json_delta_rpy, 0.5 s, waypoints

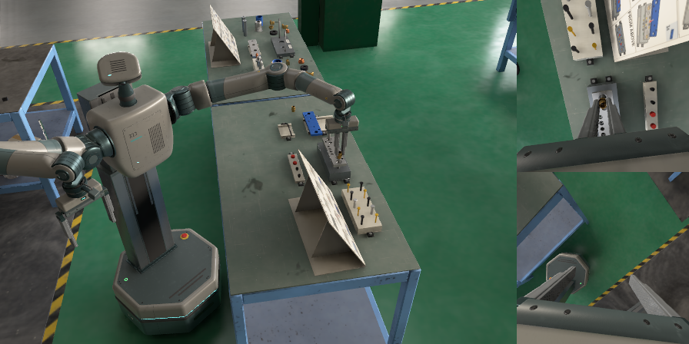R 423 -428 310, 0 0 -100, 0 -100 0, 128. L 666 591 140, 0 0 -100, -64 -77 0, 17. Base. Camera 1548 -792 1360, -55 55 -63, 73 68 -5

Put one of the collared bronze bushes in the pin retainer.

{"right": {"position": {"x": 0.3, "y": 0.2, "z": -0.1}}, "left": {"position": {"x": 0.0, "y": -0.6, "z": -29.5}, "rotation": {"roll": 0.0, "pitch": -0.2, "yaw": 0.0}, "grip": 0.00}}
